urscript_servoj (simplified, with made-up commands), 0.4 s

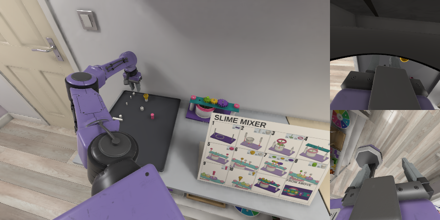R joints 170 -19 -34 129 44 -65 -31, 347 -376 240, 0 0 -100, 0 -100 0, 94. L joints 70 97 95 59 -56 -84 24, 322 786 81, 10 9 -99, 62 -78 -1, 31. Torso joints 691. Base. Head 58 46. Camera 93 68 647, 37 59 -72, 85 -53 0
right: servoj([2.9607, -0.3322, -0.5949, 2.2587, 0.7709, -1.1350, -0.5377])
right: rq_move(0)
left: servoj([1.2166, 1.6955, 1.6579, 1.0318, -0.9844, -1.4629, 0.4180])
left: rq_move(171)
set_torso([0.691])
set_base([0.000, 0.000, 0.0000])
set_head([1.0126, 0.8076])

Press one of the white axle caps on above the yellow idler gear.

right: servoj([2.9599, -0.3316, -0.5957, 2.2587, 0.7703, -1.1341, -0.5386])
left: servoj([1.1756, 1.6116, 1.5428, 0.8251, -0.8838, -1.3213, 0.3219])
set_base([0.000, 0.000, -0.0001])
set_head([1.0106, 0.8077])
